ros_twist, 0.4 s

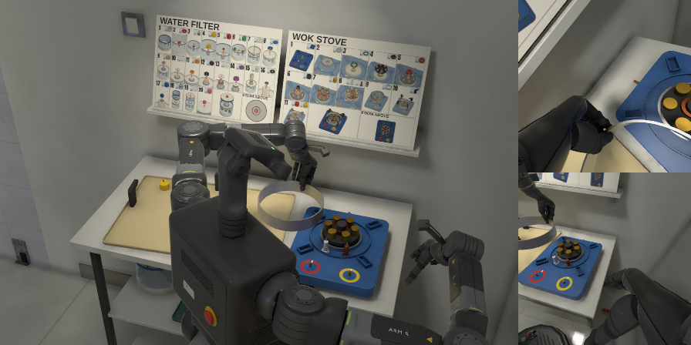R 479 -136 200, -36 36 -86, 83 55 -11, 96, tips 15 -12 123, 21 106 124, 4 106 125, -13 107 122, -28 104 102. L 508 362 164, -24 -9 -97, -90 -36 26, 0, tips 16 -40 124, 22 -53 126, 3 -51 123, -12 -46 121, -27 -49 109. Base. Camera -543 -887 1309, 48 68 -56, 82 -57 0

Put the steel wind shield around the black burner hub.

right_twist: {linear: {x: 0.000, y: -0.001, z: 0.000}, angular: {x: 0.00, y: 0.00, z: 0.00}}
right_gripper: {position: 0.096}
right_thumb: {thumb_x: 0.000, thumb_y: 0.000, thumb_z: 0.000}
right_index: {index_x: 0.000, index_y: 0.000, index_z: 0.000}
right_middle: {middle_x: 0.000, middle_y: 0.000, middle_z: 0.000}
right_ring: {ring_x: 0.000, ring_y: 0.000, ring_z: 0.000}
right_little: {little_x: 0.000, little_y: 0.000, little_z: 0.000}
left_twist: {linear: {x: 0.156, y: -0.153, z: -0.016}, angular: {x: 0.00, y: 0.00, z: 0.27}}
left_gripper: {position: 0.000}
left_thumb: {thumb_x: 0.000, thumb_y: 0.000, thumb_z: 0.000}
left_index: {index_x: 0.000, index_y: 0.000, index_z: 0.000}
left_middle: {middle_x: 0.000, middle_y: 0.000, middle_z: 0.000}
left_ring: {ring_x: 0.000, ring_y: 0.000, ring_z: 0.000}
left_little: {little_x: 0.000, little_y: 0.000, little_z: 0.000}
cmd_vel: {linear: {x: 0.000, y: 0.000}, angular: {z: 0.000}}
